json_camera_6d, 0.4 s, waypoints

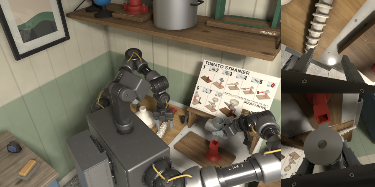R 392 183 1194, -48 29 83, -71 43 -56, 56. L 144 201 1385, 14 88 46, 95 0 -30, 66. Base. Camera 1076, -6 -82 -56
{"right": {"position": [0.392, 0.183, 1.194], "rotation": [0.516, 0.857, -0.006, -0.713, 0.425, -0.558], "gripper": 0.056}, "left": {"position": [0.144, 0.201, 1.385], "rotation": [0.265, -0.480, 0.836, 0.953, 0.001, -0.302], "gripper": 0.066}, "base": [0.000, 0.000, 0.000]}

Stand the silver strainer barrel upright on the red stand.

{"right": {"position": [0.392, 0.195, 1.201], "rotation": [0.531, 0.847, -0.034, -0.712, 0.424, -0.559], "gripper": 0.046}, "left": {"position": [0.112, 0.211, 1.423], "rotation": [0.405, -0.534, 0.742, 0.912, 0.176, -0.371], "gripper": 0.066}, "base": [0.000, 0.000, 0.000]}
